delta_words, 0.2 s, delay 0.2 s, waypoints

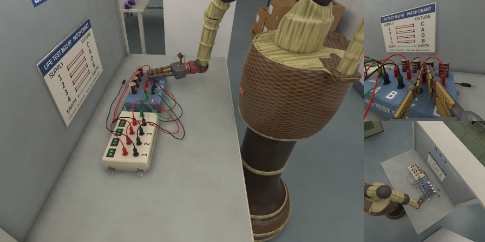R -158 639 1043, -96 6 -28, -28 -1 96, 16. Base. Camera 730, 0 68 73, 100 0 0

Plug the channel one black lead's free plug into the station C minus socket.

R right 8 away 2 tipaway 0 open 6 B500499500
